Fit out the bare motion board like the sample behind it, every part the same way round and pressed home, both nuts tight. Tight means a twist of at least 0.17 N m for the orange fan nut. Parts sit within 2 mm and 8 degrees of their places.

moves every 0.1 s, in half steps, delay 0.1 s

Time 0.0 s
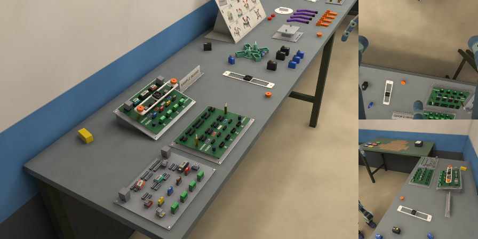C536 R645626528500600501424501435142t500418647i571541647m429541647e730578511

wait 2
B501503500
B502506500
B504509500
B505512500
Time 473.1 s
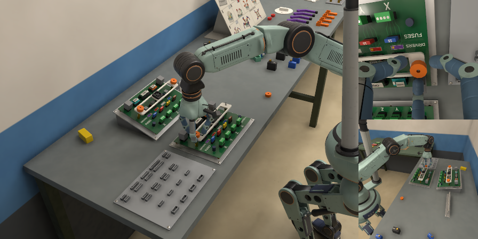C536 R505688497505600506411507455037t500474646i523513647m477513647e582621525

R500498500493386495500
R500500500493386495500
R500500500495384494500
R500500500495386494500
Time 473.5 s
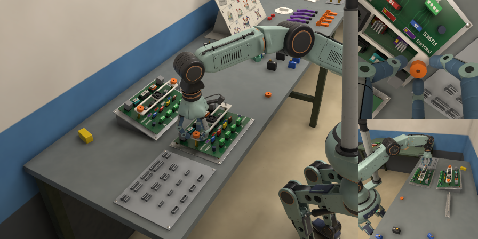C536 R505688496505600506478507403037t500474646i523513647m477513647e582621525

R499500498492386494500
R500500500492386494500
R500500500495386494500
R500498500495386494500
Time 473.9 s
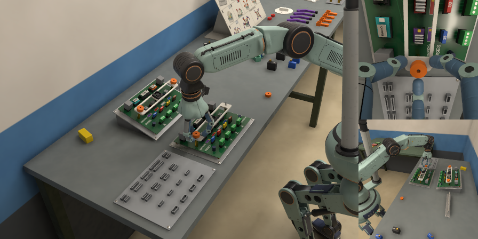C536 R505688496506600506560501420037t500474646i523513647m477513647e582622525

R500500500493384495500
R500500500493392495500
R500500500496434495500
R500500500499476498500
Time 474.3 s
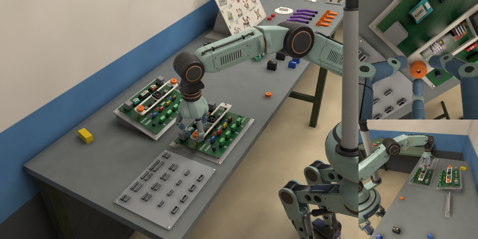C536 R505688496505600506600495491037t500474646i523513647m477513647e582622525

hold
hold
R500500500500502500500t500504500i496497500m505497500
hold
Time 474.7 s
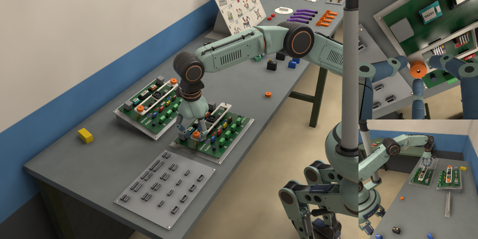C536 R505688496505600506600494502037t500474646i523513647m477513647e582622525

R500500500500502500500t500504500i496497500
R502500499500504500500t500504500i495498500m505497500
R502500499501510502500t500504500i495498500m505497500
R500500500501522502500t500504500i495498500m505497500
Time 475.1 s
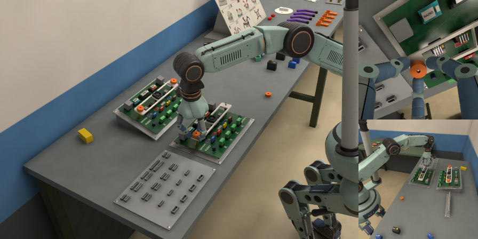C536 R505688496506600506600494500026t500479646i518510647m482510647e582622525

R500500500503558503500t500505500i499500500m503499500
R500500500505594503500t500505498i492496496m508495496
R500500500507610505500t500515492i479490487m519487487
R500500500508614506500t500524486i469484478m528480477
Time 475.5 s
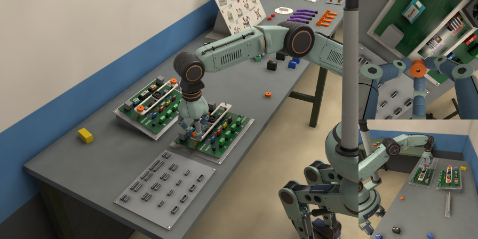C536 R505688496506600506591497459021t500481647i517509647m486511647e582622525

R501500502506616508500t500525485i467485476m528478476
R501498502505616506500i466489477m524475478
R500496500505614506500i466494479m521472479
R499496498507614505500t500521488i468500483m515469482
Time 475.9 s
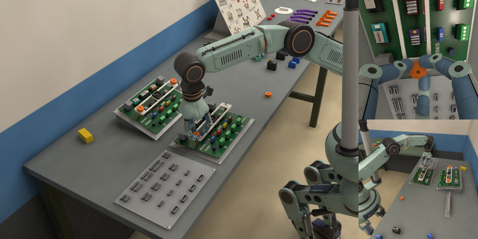C536 R505688497505600506529504404018t500483646i516499644m494516644e582621525

R496496498507614505500t501523486i468504482m515465479
R494496499506612508500t501524485i469506483m511462479
R491494502506614508500t501524485i473510486m508462480
R491492502506614508500t500522487i476499484m512475484
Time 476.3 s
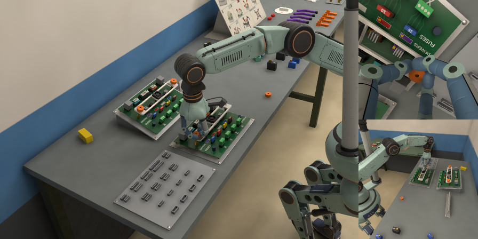C536 R506689496506600506447509416012t500485644i509492640m504515640e582621525

R487492503506614508500m504485494
R485494504506614508500t500520489
R488496505506614508500i476500486m504487494
R487496506506616508500t500521488i474501485m504487493
